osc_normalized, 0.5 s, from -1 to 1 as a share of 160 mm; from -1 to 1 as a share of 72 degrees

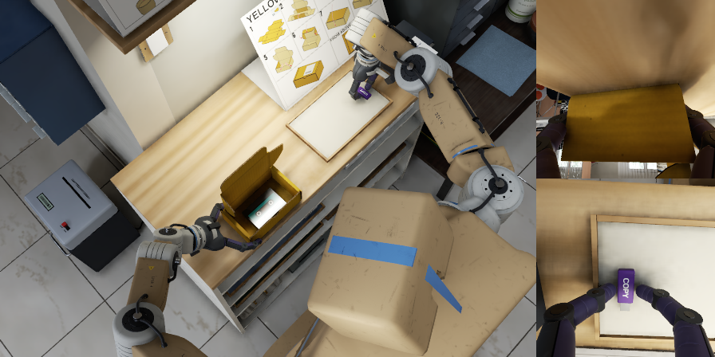R 481 -495 24, 0 0 -100, 0 100 0, 22, tips 0 -19 146, 0 19 147. L 430 3 22, -16 -77 -62, 98 -20 0, 103, tips 0 62 146, 0 -58 147. Base. Camera -8 224 1347, 33 -24 -91, -69 -72 -6

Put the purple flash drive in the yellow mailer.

[0.002, 0.000, -0.003, 0.000, 0.000, 0.000, 1.00, 0.000, 0.038, -0.019, 0.000, -0.050, -0.027, 0.001, 0.001, 0.000, 0.000, 0.000, 0.000, -0.39, 0.000, 0.000, 0.000, 0.000, 0.000, 0.000, 0.000, 0.000, 0.000]
